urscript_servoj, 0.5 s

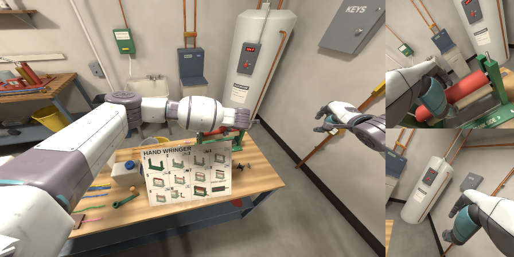R joints 19 64 0 126 24 -66 51, 654 -466 354, 45 -12 -88, 86 -23 47, 23, tips 22 28 153, 22 89 155, 9 54 92. L joints 90 17 -96 96 32 -94 104, 731 -75 187, 15 7 -99, -92 -35 -17, 59, tips 21 -18 153, 34 -97 155, 9 -98 155. Torso joints 544. Base. Camera 142 13 727, 71 12 -69, 16 -99 0
servoj([0.3358, 1.1182, -0.0025, 2.1980, 0.4174, -1.1507, 0.8888]) # right
rq_move(205) # right
set_thumb([0.022, 0.028, 0.153]) # right
set_index([0.022, 0.089, 0.155]) # right
set_middle([0.009, 0.054, 0.092]) # right
servoj([1.5794, 0.2908, -1.6775, 1.6833, 0.5600, -1.6340, 1.8151]) # left
rq_move(128) # left
set_thumb([0.021, -0.018, 0.153]) # left
set_index([0.034, -0.097, 0.155]) # left
set_middle([0.009, -0.098, 0.155]) # left
set_torso([0.544])
set_base([0.000, 0.000, 0.0000])

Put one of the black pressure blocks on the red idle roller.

servoj([0.3376, 1.1176, -0.0044, 2.1971, 0.4170, -1.1510, 0.8883]) # right
rq_move(204) # right
set_index([0.023, 0.088, 0.155]) # right
set_middle([0.009, 0.055, 0.092]) # right
servoj([1.6337, 0.2980, -1.6389, 1.7299, 0.6167, -1.6887, 1.7955]) # left
rq_move(130) # left
set_thumb([0.022, -0.019, 0.153]) # left
set_index([0.034, -0.098, 0.155]) # left
set_middle([0.009, -0.098, 0.154]) # left
set_base([0.000, 0.000, 0.0001])
